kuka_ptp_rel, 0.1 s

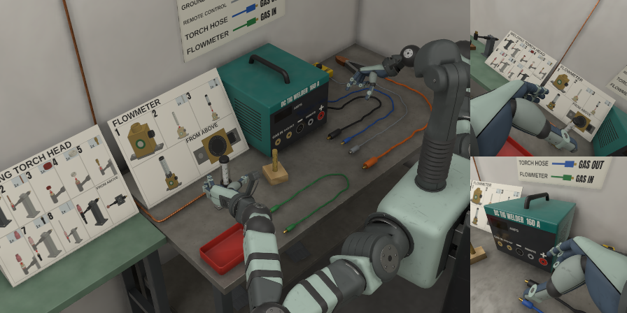R joints 145 51 -30 73 -53 -36 4, 509 -462 186, 9 69 -72, 99 -11 2, 46, tips 13 -2 105, 13 77 107, 5 36 63, -8 34 56. L joints 148 83 46 139 29 25 22, 491 201 296, 51 -83 -23, -83 -54 12, 81, tips 13 10 103, 18 -89 104, 3 -89 105, -11 -90 102. Torso joints 723. Base. Camera -298 1012 1322, 52 -56 -65, -76 -65 -6

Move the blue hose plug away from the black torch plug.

R: PTP_REL {A1 -3.54, A2 1.25, A3 1.96, A4 -0.58, A5 0.06, A6 1.22, A7 -1.71}
R: GRIP(34.0)
R: SET_thumb({thumb_x 0.0, thumb_y 3.7, thumb_z 0.2})
R: SET_index({index_x 0.0, index_y -1.6, index_z 0.0})
L: PTP_REL {A1 0.01, A2 0.05, A3 0.00, A4 0.01, A5 0.02, A6 -0.01, A7 -0.02}
